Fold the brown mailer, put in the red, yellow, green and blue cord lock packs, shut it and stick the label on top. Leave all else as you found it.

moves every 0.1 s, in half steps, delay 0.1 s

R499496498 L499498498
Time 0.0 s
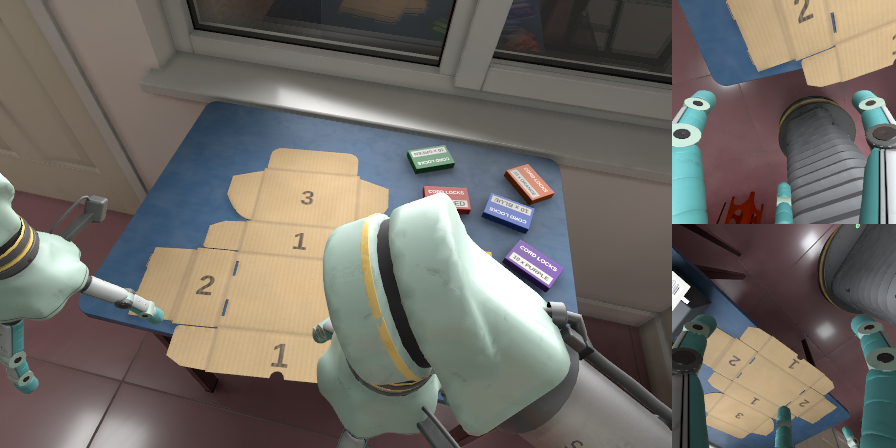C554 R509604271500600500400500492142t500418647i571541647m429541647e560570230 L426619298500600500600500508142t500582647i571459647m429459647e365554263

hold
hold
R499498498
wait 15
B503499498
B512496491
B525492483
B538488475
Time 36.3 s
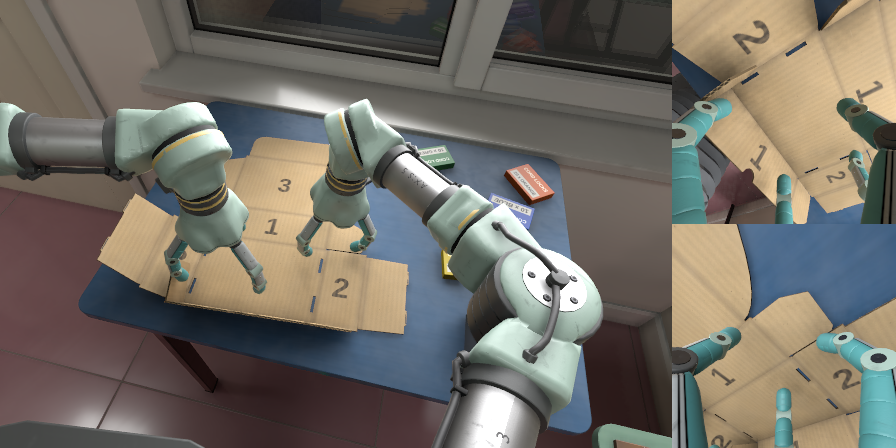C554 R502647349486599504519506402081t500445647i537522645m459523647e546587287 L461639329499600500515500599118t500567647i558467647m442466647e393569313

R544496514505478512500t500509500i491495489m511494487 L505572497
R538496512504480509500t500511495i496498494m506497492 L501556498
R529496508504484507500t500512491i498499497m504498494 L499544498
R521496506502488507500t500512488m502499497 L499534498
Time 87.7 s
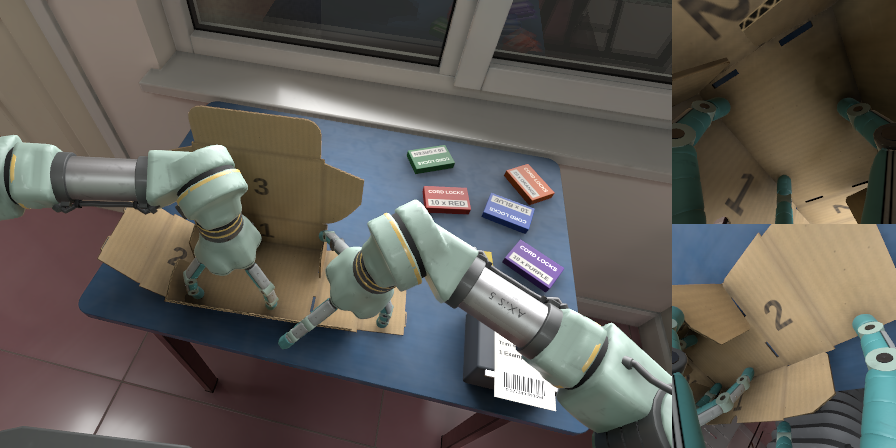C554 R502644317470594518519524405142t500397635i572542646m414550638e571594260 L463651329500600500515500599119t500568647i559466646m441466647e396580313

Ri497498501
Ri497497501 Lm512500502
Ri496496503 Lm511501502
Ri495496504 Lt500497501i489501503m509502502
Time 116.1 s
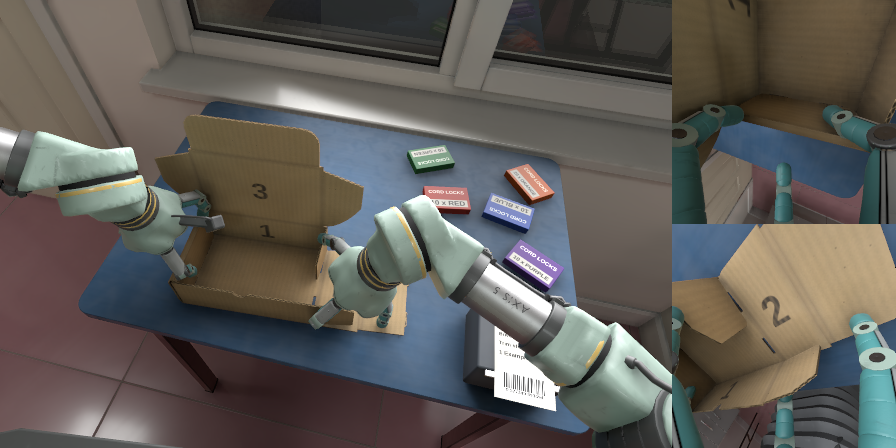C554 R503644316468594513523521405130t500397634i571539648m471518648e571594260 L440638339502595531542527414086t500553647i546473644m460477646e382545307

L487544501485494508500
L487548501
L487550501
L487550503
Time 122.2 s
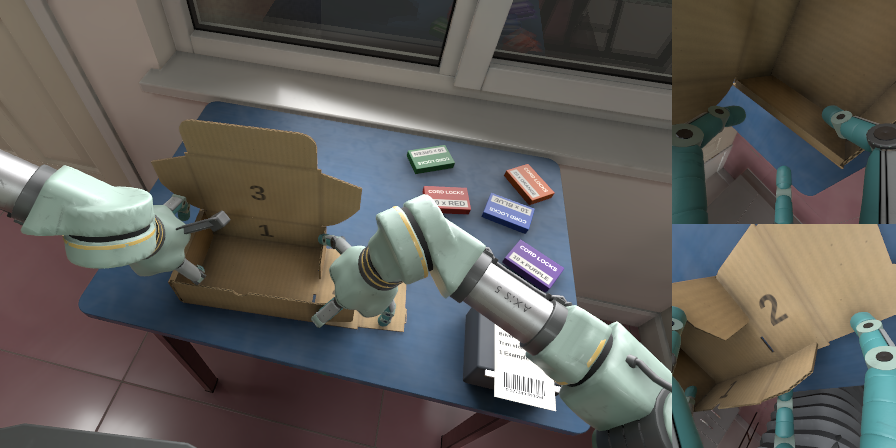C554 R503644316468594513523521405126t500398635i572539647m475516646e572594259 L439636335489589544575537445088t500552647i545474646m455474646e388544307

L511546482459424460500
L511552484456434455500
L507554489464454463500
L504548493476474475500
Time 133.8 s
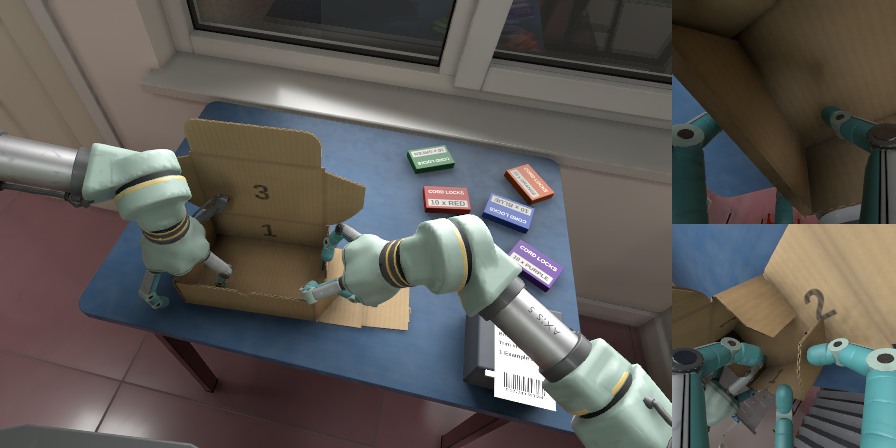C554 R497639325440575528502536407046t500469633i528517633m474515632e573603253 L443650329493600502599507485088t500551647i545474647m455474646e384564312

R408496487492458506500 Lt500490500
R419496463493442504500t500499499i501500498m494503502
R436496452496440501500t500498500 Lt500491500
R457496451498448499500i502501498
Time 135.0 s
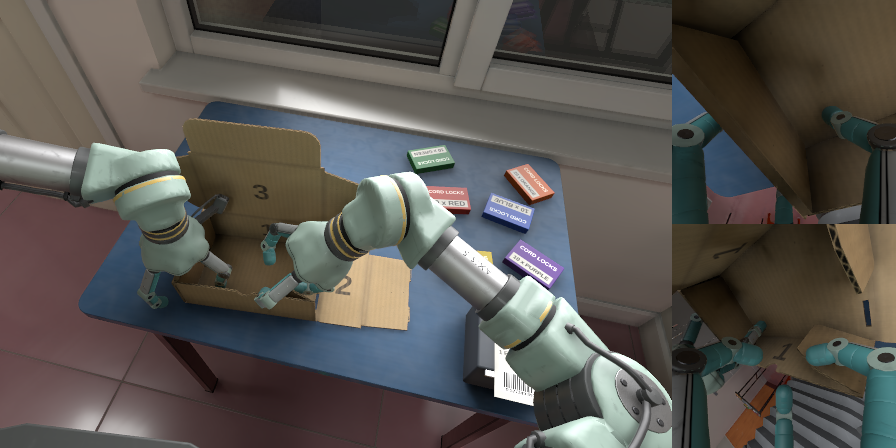C554 R480636322437578503535532412046t500469633i528516632m473516633e564600268 L443650329493600502599507485088t500551646i545474647m455474646e384564312

R617464528500522463500
R638482519493506463500
R646508511489496466500 Lt500492501
R646538502488492468500
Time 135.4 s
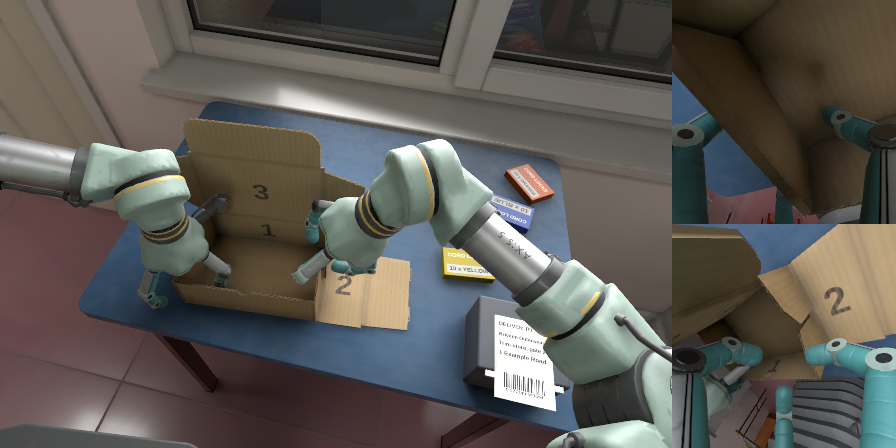C554 R498630327454588512528527408046t500469633i527516633m473516633e568590266 L443650329493600502599507485088t500552647i545474647m455474646e384564312

R634562495489494470500 Lt500493501
R615574490493496473500
R590572487496498478500
R565558491496498482500
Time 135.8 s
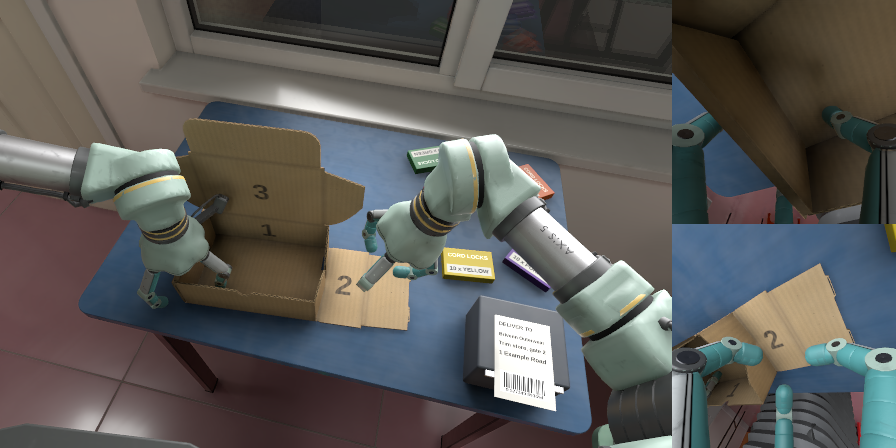C554 R521638327469595505534516407046t500469633i527516633m473516633e571586262 L443650329493600502599507485088t500552647i545474647m455474646e384564312

R541540493
R519520497500500494500
hold
Lt500494501
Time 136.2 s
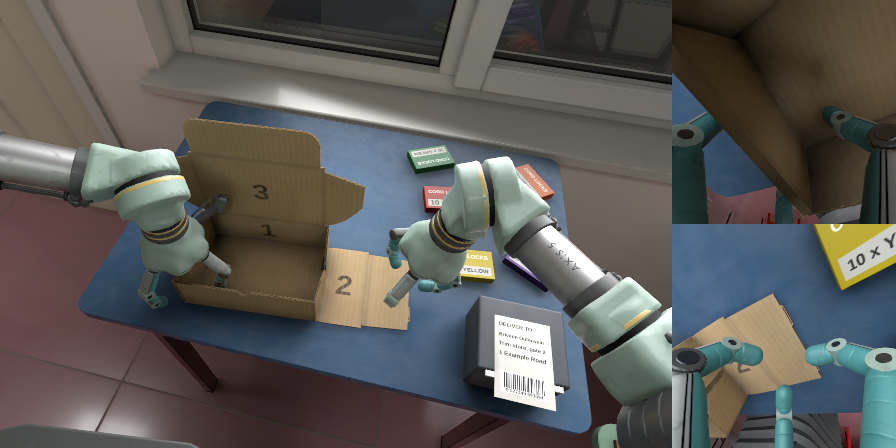C554 R530647325476597503536512408046t500469633i527516633m473516633e573588260 L443650329493600502599507485088t500552647i545474647m455474646e384564312

hold
hold
R494510500 L487528494
R492524500 L489530495
R488536499 L489534495
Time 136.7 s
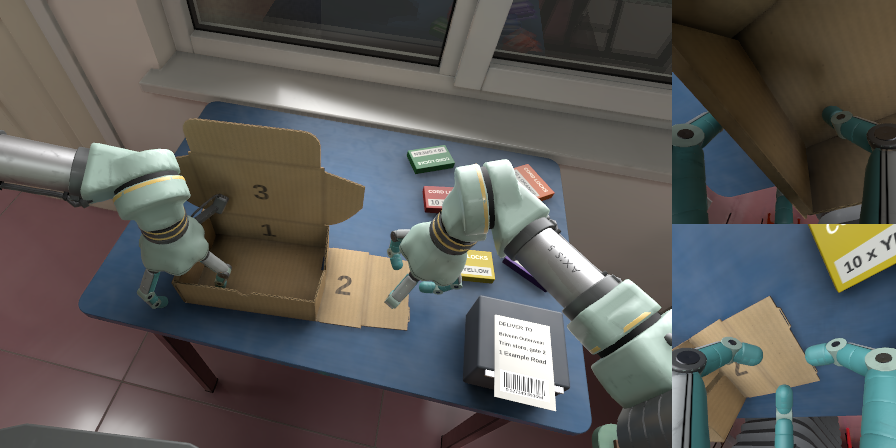C554 R530648326476597503536512407046t500469633i527516633m473516633e573588259 L442650329493600502599507485088t500552647i545474647m455474646e384564312

R485538500
R472528503 L486536496t500495501
R459516505
R463504507
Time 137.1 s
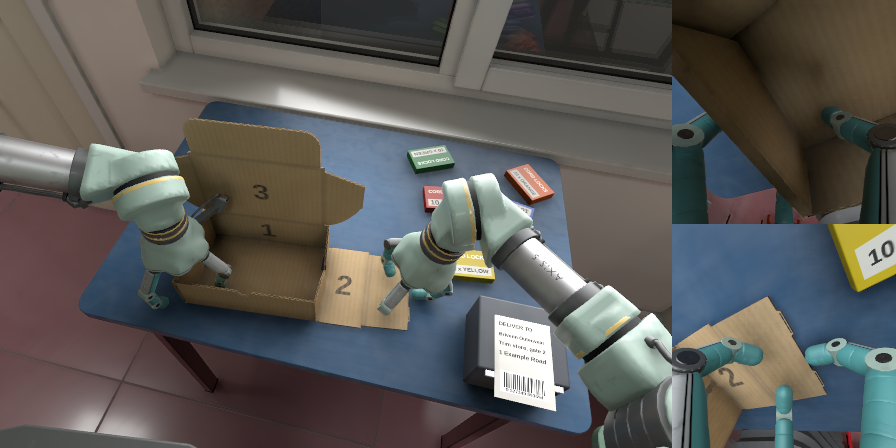C554 R527654326476597503536512407046t500469633i527516633m473516633e571592261 L443650329494600502599506485088t500551646i545474647m455474646e383564312

R474498503 Lt500496502
R483498502i496497500 Lt500497502
R487498501i493495499
R489494501i492494499
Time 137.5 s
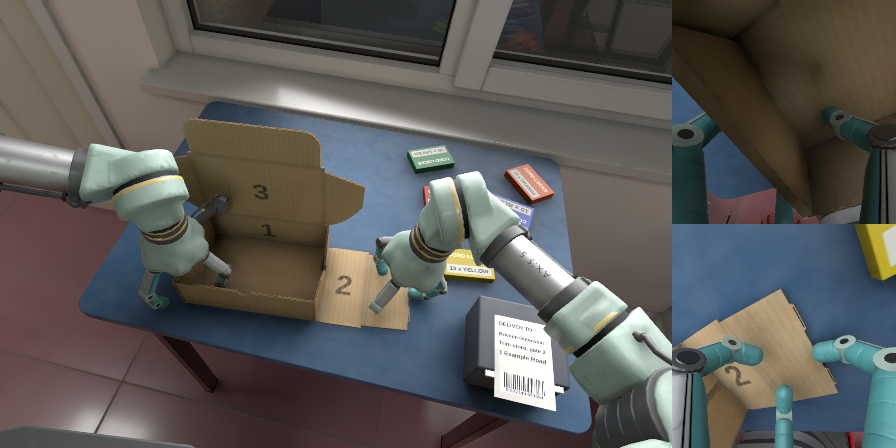C554 R525653326477597504535512407051t500469633i533520633m473516633e571591262 L443650329494600502599506485087t500551646i545474647m455474646e383564312

R489488501i490493498 Lt500498502
R487478501i489493498
R483468502i487492497
R479460502i485491495 L487534494t500499502
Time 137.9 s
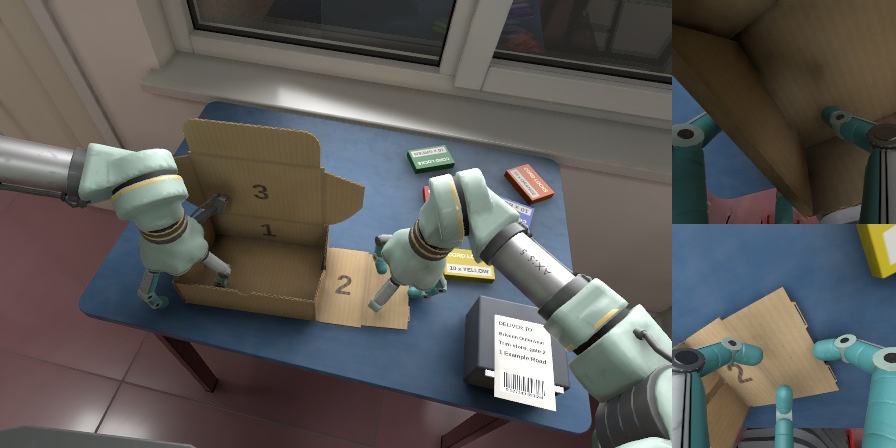C554 R524651326477597503536512407052t500469633i534520635m473516633e570591262 L443650329494600502599506485088t500551647i545474647m455474646e383564312

R470454502i484490494
R465454505i482489493
R464460503i480489492
R484474500i479489491 Lt500502502
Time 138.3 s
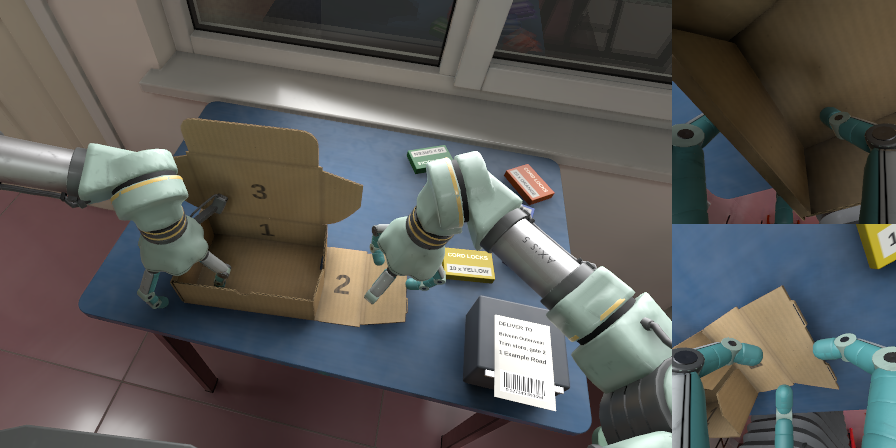C554 R522644327477597504535512407051t500469633i534519635m473516633e570588263 L443650329494600502599506485087t500549647i545474647m455474646e383564312

R505488497i480489492
R520498495i483491494 Lt500503501
R528502495 Lt500503501
R524498496i503502503 Lt500503501
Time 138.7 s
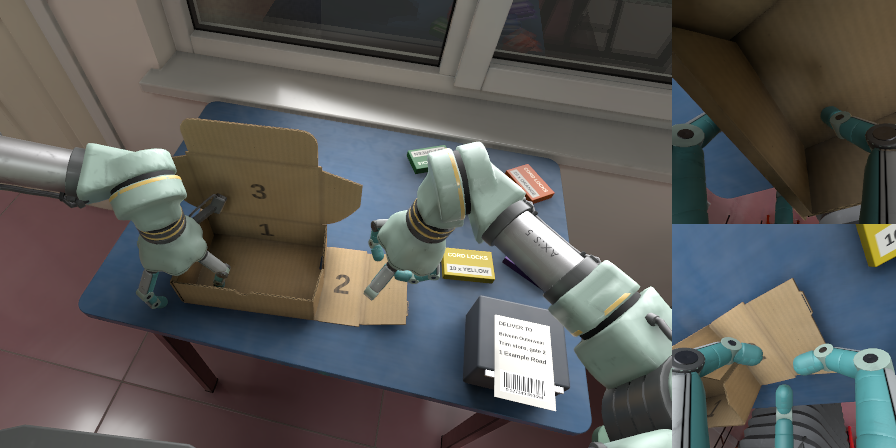C554 R522642326477597503536512408037t500469633i515508626m473516633e570586264 L442650329494600502599506485088t500551647i545474647m455474646e383564312

Ri511506506
Ri512507506 Lt500503502
Ri509505503
Lt500504502
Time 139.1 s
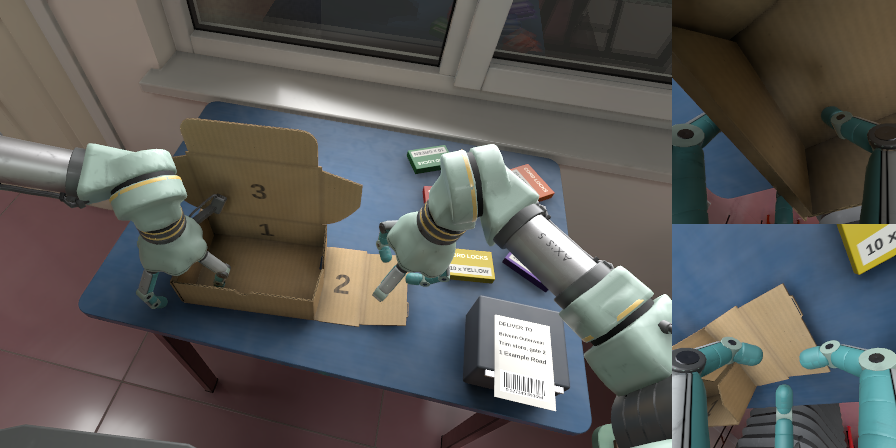C554 R525642326476597503536512407043t500469633i524513632m473516633e571586262 L442650329494600502599506485088t500551646i545474647m455474646e383564312

hold
hold
Lt500505502
R500500500
Lt500506502
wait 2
R506520502 Lt500506502
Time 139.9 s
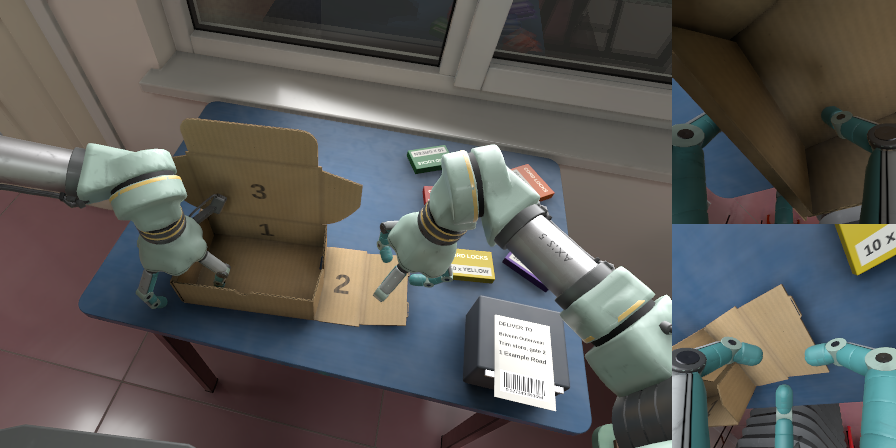C554 R525642326476597503536512407046t500469633i527515632m473516633e572586262 L442650329494600502599506485088t500551646i545474647m455474646e383564312

R510544503 Lt500507502
R516562502
R512564501
R495546503 Lt500507502
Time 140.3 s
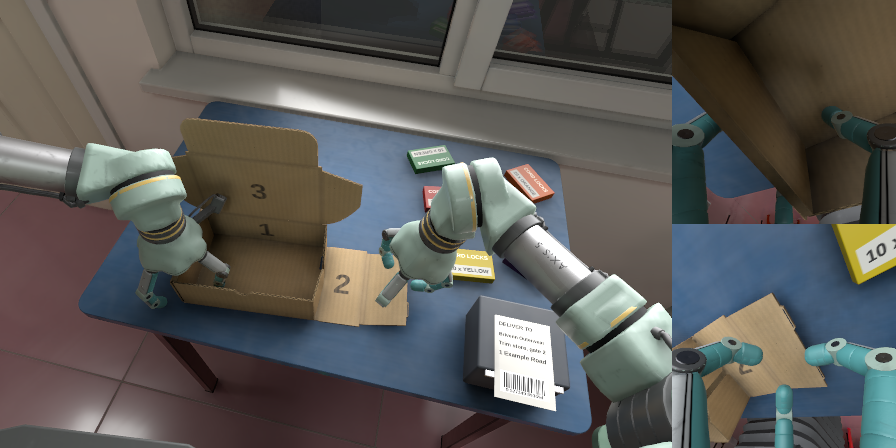C554 R527649326476597503536512407046t500469633i527515632m473516633e572588261 L442650329494600502599506485088t500551646i545474647m455474646e383564312

R472526505
R452508508 Lt500508502
R442498507
R438494506
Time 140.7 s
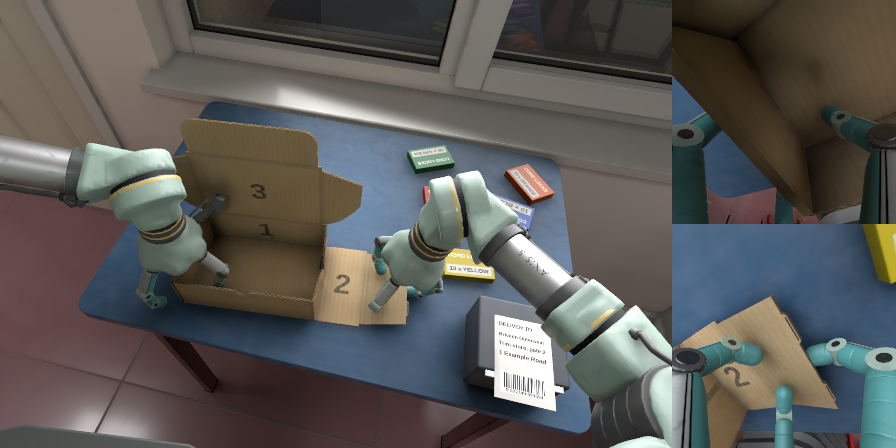C554 R523653327476597503536512407046t500469633i527515632m473516633e570592262 L442650329494600502599506485088t500551647i545474647m455474646e383564312

R439488502 Lt500508502
R442468499500498500500
R448448492501498498500 Lt500509501
R451432489500498494500
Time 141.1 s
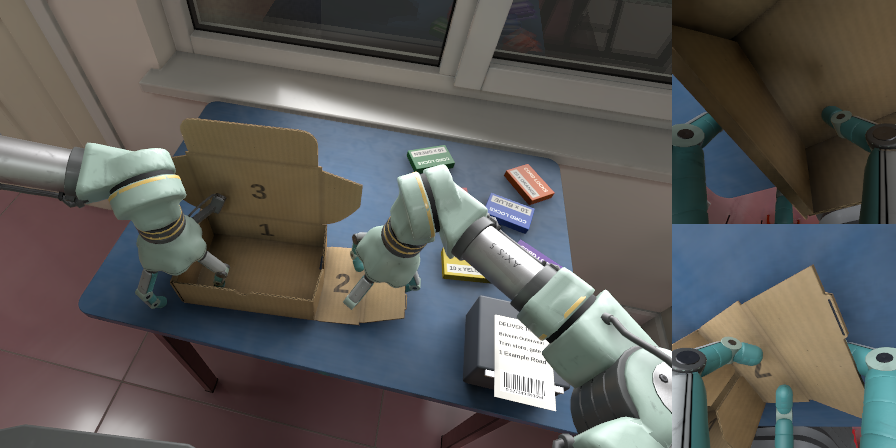C554 R513650327476597503536512408046t500469633i528516632m473516633e567591267 L442650329494600502599506485088t500551647i545474647m455474646e383564312

R453426483497500487500i499500500
R448428486496500482500
R441430488496500482500i497500500
R433438494 Lt500509501
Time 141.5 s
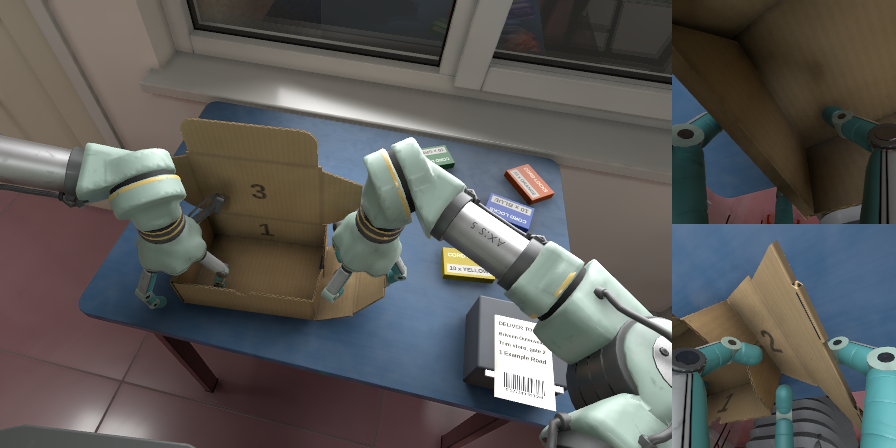C554 R507640325482598503537509408047t500469633i529516633m473516633e565586271 L442650329494600502599506485088t500552647i545474647m455474646e383564312

R428446499i496499499
R422458504
R419470507
R423478510i497499499
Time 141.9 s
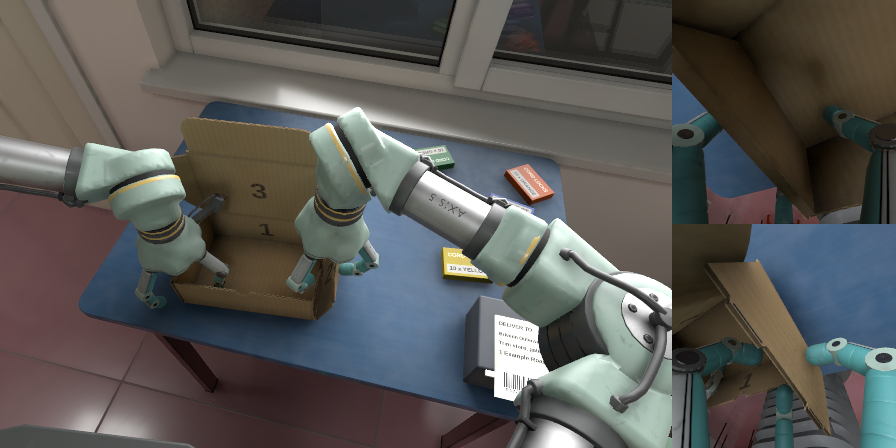C554 R495632325486599502538507408046t500469633i527516633m473516633e558580278 L442650329494600502599506485089t500552646i545474647m455474646e383564312

R436484507
R474480503
R517472498i498499499 Lt500508502
R557450497
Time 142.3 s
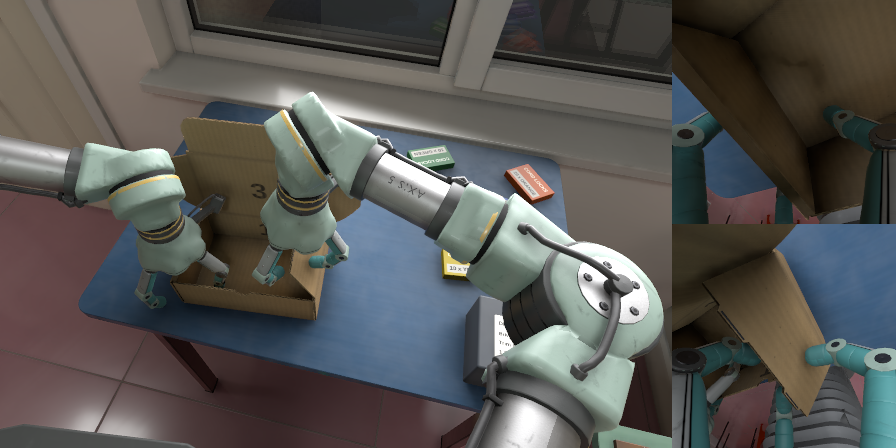C554 R487629326487599502538507408046t500469633i526516633m473516633e551579284 L442650329494600502599506485089t500553646i545474647m455474646e383564312

R583434493502498501500 Lt500507502
R602436492511480507500i499499499
R613454487521458514500i500499499
R621486483533430523500i501500500 Lt500507501
